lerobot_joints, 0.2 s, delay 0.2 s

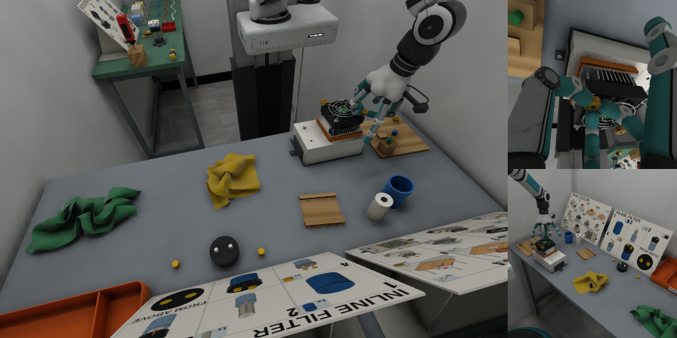R joints -23 34 103 -8 59 154, 500 160 150, -20 -21 -96, -56 -78 29, 14, tips 0 -13 130, 89 -29 145, 10 13 133, -10 13 133, -89 -29 145. Torso joints 774. Base. Camera 979 -234 578, -64 9 -76, 20 98 -6
{"j1.pos": -23.3, "j2.pos": 33.8, "j3.pos": 103.4, "j4.pos": -7.7, "j5.pos": 58.5, "j6.pos": 154.2, "grip.pos": 9, "thumb_x.pos": 0.0, "thumb_y.pos": -13.5, "thumb_z.pos": 129.8, "index_x.pos": 89.1, "index_y.pos": -29.4, "index_z.pos": 145.3, "middle_x.pos": 9.5, "middle_y.pos": 12.9, "middle_z.pos": 133.1, "ring_x.pos": -9.8, "ring_y.pos": 12.7, "ring_z.pos": 133.0, "little_x.pos": -89.5, "little_y.pos": -28.6, "little_z.pos": 144.9, "t1.pos": 774.0, "forward.pos": 0.0, "left.pos": 0.0, "turn_left.pos": 0.0}

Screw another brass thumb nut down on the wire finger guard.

{"j1.pos": -23.2, "j2.pos": 34.0, "j3.pos": 103.3, "j4.pos": -7.6, "j5.pos": 58.7, "j6.pos": 154.4, "grip.pos": 11, "thumb_x.pos": 0.0, "thumb_y.pos": -14.5, "thumb_z.pos": 129.9, "index_x.pos": 88.8, "index_y.pos": -29.4, "index_z.pos": 145.5, "middle_x.pos": 9.7, "middle_y.pos": 13.9, "middle_z.pos": 133.2, "ring_x.pos": -10.9, "ring_y.pos": 14.2, "ring_z.pos": 133.1, "little_x.pos": -89.4, "little_y.pos": -28.6, "little_z.pos": 145.0, "t1.pos": 773.9, "forward.pos": 0.2, "left.pos": -0.2, "turn_left.pos": 0.0}
